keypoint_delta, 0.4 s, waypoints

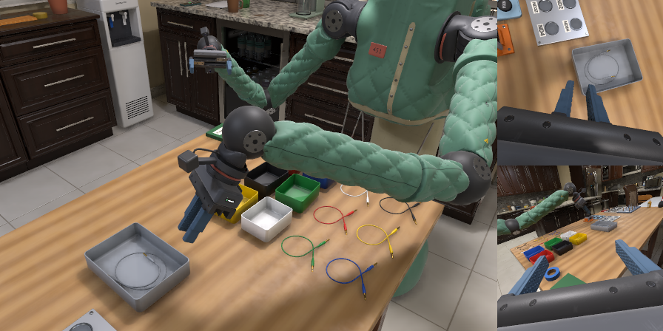R -120 401 1221, 11 7 -99, -99 -7 -12, 110. L -105 462 518, -51 83 -22, -40 -1 92, 22. Camera 602, 0 53 85, 100 -1 0

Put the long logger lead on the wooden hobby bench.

R501499500499501501499501500 L411548488505503498506502499
